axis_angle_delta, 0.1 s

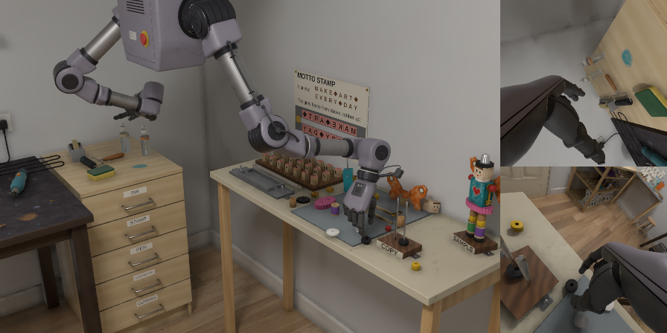R 339 -531 857, 22 6 -97, -94 -27 -22, 26, tips 15 18 124, 23 75 126, 5 43 74, -11 40 66, -27 37 60. L 23 484 1012, -69 59 -42, -71 -66 24, 96, tips 15 12 123, 26 -105 124, 5 -106 125, -16 -106 122, -40 -102 103. Base. Camera -752 -1592 1643, 51 78 -37, 83 -56 -3

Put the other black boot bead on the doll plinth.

right position: 0.0 0.0 -0.4; rotation: 0.44 0.31 0.84 0.2; gripper: 2.6; thumb: 0.0 0.0 0.0; index: 0.0 0.1 0.0; middle: 0.0 0.0 0.0; ring: 0.0 0.0 0.0; little: 0.0 0.0 0.0
left position: 0.0 0.0 0.0
base: 0.0 0.0 0.0
